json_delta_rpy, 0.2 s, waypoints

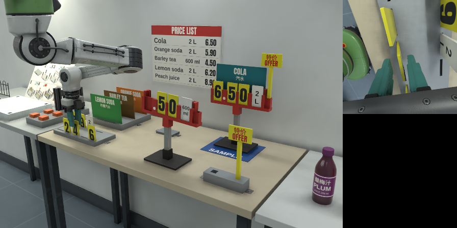R 599 265 899, 0 0 -100, 100 9 0, 28. Base. Camera -177 -1060 1389, 70 65 -30, 67 -74 -2

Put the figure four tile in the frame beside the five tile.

{"arm": {"position": {"x": -0.1, "y": 0.0, "z": -0.1}, "grip": 0.00}, "base": {"forward": 0.0, "left": 0.1, "turn_left": 0.0}}
